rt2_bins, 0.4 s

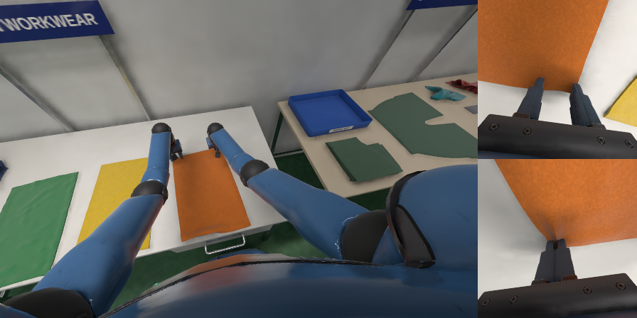R 725 -17 839, 34 4 -94, -12 99 0, 5. L 693 207 849, 9 1 -100, -12 99 0, 42. Base. Head -12 55. Camera 100 -15 1597, 56 -12 -82, -21 -98 0

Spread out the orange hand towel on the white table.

0 128 128 128 128 128 128 237 127 130 129 128 128 128 131 128 128 128 128 128
